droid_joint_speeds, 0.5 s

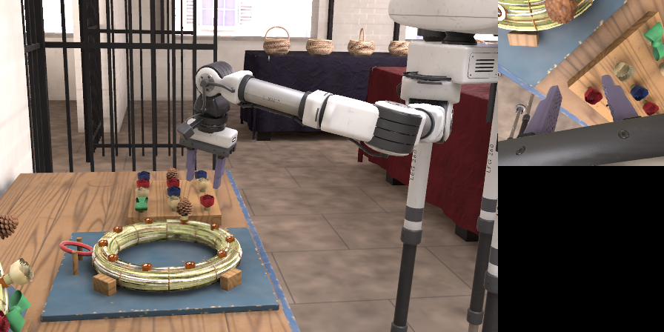R joints -46 95 80 95 78 90 -99, 776 -61 125, 4 -20 -98, 74 -65 16, 52. Torso joints 579. Base. Camera 1174 1117 482, -38 -89 -26, -92 39 2

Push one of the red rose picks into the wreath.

[-0.02, 0.16, 0.09, 0.45, 0.44, -0.14, -0.03, 0.52, 0.000, 0.000, 0.000, 0.000]
